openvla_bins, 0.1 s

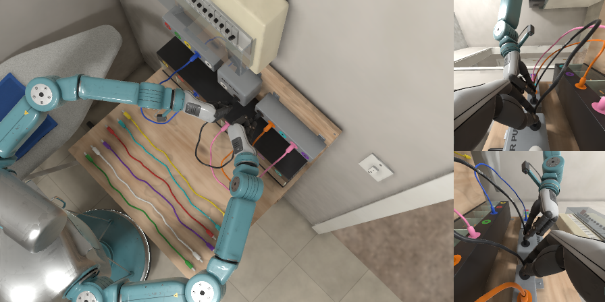R 69 -80 1274, 46 -48 75, -58 -80 -16, 0, tips 12 40 126, 16 54 126, 6 44 67. L -1 -130 1285, 70 -26 67, -68 -54 50, 0, tips 15 -39 125, 16 -55 126, 6 -44 67. Base. Camera 1486, 0 -24 -97

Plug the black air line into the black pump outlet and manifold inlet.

128 128 127 128 128 128 21 129 126 128 128 129 127 128 129 130 127 128 127 128 128 128 19 128 128 128 128 127 128 128 129 128 128 128 128
